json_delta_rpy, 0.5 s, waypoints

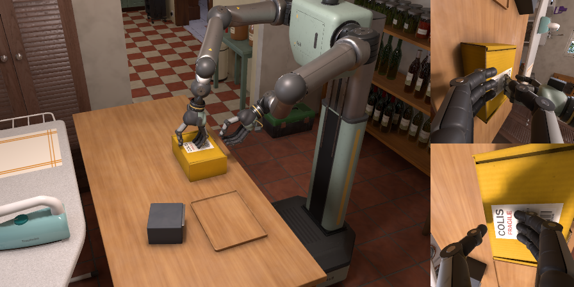R 636 6 109, 23 2 -97, -97 -1 -23, 51, tips 0 -36 145, 23 29 147, 0 32 146, -23 33 146. L 506 61 137, 85 1 -53, 53 1 85, 21, tips 0 20 145, 23 -18 147, 0 -18 146, -23 -18 147. Base. Camera 1056 1325 998, -31 -78 -54, -93 37 0

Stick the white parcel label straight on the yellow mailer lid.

{"right": {"position": {"x": -3.7, "y": 0.6, "z": -9.3}, "rotation": {"roll": 0.2, "pitch": 0.3, "yaw": 0.0}, "grip": 0.44, "thumb": {"thumb_x": 0.0, "thumb_y": -0.1, "thumb_z": -0.1}, "index": {"index_x": 0.0, "index_y": 13.4, "index_z": 0.7}, "middle": {"middle_x": 0.0, "middle_y": 5.4, "middle_z": 1.1}, "ring": {"ring_x": 0.0, "ring_y": 1.9, "ring_z": 1.2}}, "left": {"position": {"x": 14.1, "y": 79.2, "z": 13.0}, "rotation": {"roll": 0.0, "pitch": 0.1, "yaw": 0.0}, "thumb": {"thumb_x": 0.0, "thumb_y": -0.3, "thumb_z": -0.4}, "index": {"index_x": 0.0, "index_y": -0.1, "index_z": 0.0}, "middle": {"middle_x": 0.0, "middle_y": -0.4, "middle_z": 0.0}, "ring": {"ring_x": 0.0, "ring_y": -0.1, "ring_z": -0.1}}, "base": {"forward": -0.2, "left": -0.1, "turn_left": 0.0}}
